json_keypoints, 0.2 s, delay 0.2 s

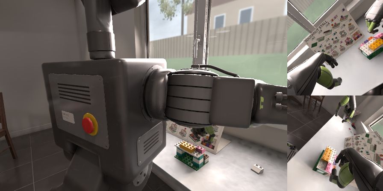R 394 -169 880, 0 -1 -100, 40 92 -1, 9, tips 17 30 107, 18 64 108, 6 43 74, -10 41 66, -21 39 60. L 404 105 947, 0 0 -100, -94 34 0, 40, tips 15 -19 125, 24 -74 126, 6 -74 125, -10 -40 66, -21 -39 59. Base. Camera -236 -300 1234, 80 56 -22, 56 -82 -3
{"right": {"points": [394.7, -167.9, 999.5, 388.5, -182.1, 879.6, 400.1, -155.4, 879.4], "thumb": [17.5, 29.6, 106.5], "index": [17.9, 64.1, 107.5], "middle": [6.4, 43.4, 74.1], "ring": [-9.8, 40.6, 65.8], "little": [-21.3, 38.9, 59.6]}, "left": {"points": [404.7, 104.4, 1066.9, 376.0, 114.9, 947.1, 432.6, 94.2, 946.8], "thumb": [14.9, -18.9, 124.5], "index": [23.7, -73.8, 125.6], "middle": [5.9, -74.3, 125.2], "ring": [-9.7, -39.8, 65.7], "little": [-21.0, -39.1, 59.1]}, "base": [0.0, 0.0, 0.000]}

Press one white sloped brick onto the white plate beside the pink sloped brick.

{"right": {"points": [402.7, -189.3, 999.8, 390.4, -202.7, 879.9, 412.9, -176.8, 879.6], "thumb": [17.5, 26.1, 107.1], "index": [17.6, 67.7, 107.6], "middle": [6.3, 43.4, 74.1], "little": [-21.0, 38.9, 59.7]}, "left": {"points": [405.2, 104.2, 1066.6, 376.5, 114.6, 946.7, 432.9, 94.0, 946.5], "thumb": [14.9, -18.8, 124.7], "index": [23.7, -74.0, 125.8], "middle": [5.9, -73.8, 124.8], "little": [-21.2, -39.1, 59.0]}}
